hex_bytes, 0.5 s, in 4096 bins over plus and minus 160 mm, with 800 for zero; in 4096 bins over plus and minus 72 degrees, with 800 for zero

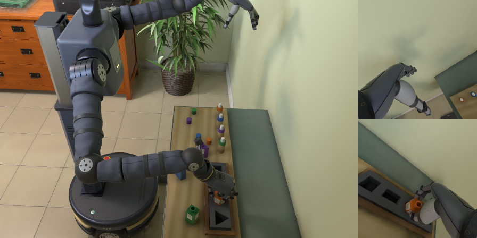R 159 899 619, 1 100 0, 100 -1 -7, 36, tips 15 21 125, 24 72 126, 6 73 125, -10 43 56, -22 42 51. L 257 534 1175, 0 100 0, -100 0 3, 96, tips 15 12 123, 21 -106 124, 4 -106 125, -13 -107 122, -28 -104 102. Base. Camera 985, 1 66 75, 100 -2 0

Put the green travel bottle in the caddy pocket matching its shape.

7116AC6428017FE91183E7FE7CB80080182C80180182C8018027DC8658047EA848800800800800800800000800800800800800800800800800800800800800800800800800800
